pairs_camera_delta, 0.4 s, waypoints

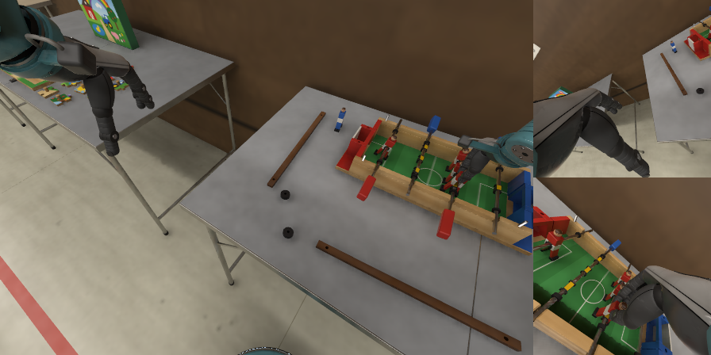R 487 -9 589, -2 63 78, 59 -62 52, 13, tips 15 31 125, 21 58 126, 4 59 126. L -214 -87 377, 0 65 76, -8 76 -65, 96, tips 15 12 123, 21 -106 124, 4 -106 125. Base. Camera 556, 0 -63 -77

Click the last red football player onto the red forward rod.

R: position x=-2 y=+5 z=+2 grip=-13 thumb thumb_x=+2 thumb_y=+16 thumb_z=-5 index index_x=-1 index_y=-12 index_z=-4 middle middle_x=+0 middle_y=-6 middle_z=-2 | L: position x=+0 y=+0 z=+0 | base forward=+0 left=+0 turn_left=+0.0
